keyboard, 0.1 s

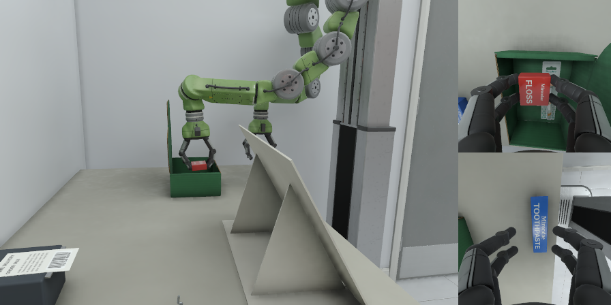R 125 277 1327, -1 100 0, 99 1 17, 60, tips 19 -38 147, 18 38 147, -18 38 147, -18 -38 146. L -100 265 1115, 8 100 1, -99 8 -15, 45, tips 18 30 146, 18 -31 146, -18 -30 146, -18 31 146. Base. Camera 364, 0 20 98, 100 -1 0

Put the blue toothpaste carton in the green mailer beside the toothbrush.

L> x15
